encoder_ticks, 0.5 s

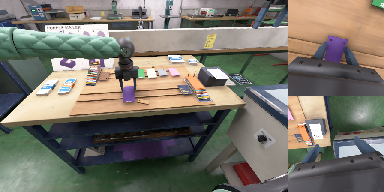R joints 0 113 14 91 114 -102 7, 599 -718 308, 0 0 -100, 0 -100 0, 110. L joints 105 24 -100 112 101 -81 77, 648 -61 28, 0 0 -100, -13 -99 0, 57. Torso joints 472. Camera 142 -25 400, 74 -18 -65, -24 -97 0
2052,3331,2208,3088,3340,882,2126,110,3245,2326,908,3318,3201,1122,2929,57,472

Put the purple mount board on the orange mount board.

2053,3330,2208,3089,3340,882,2126,110,3267,2305,927,3298,3233,1104,2931,53,472
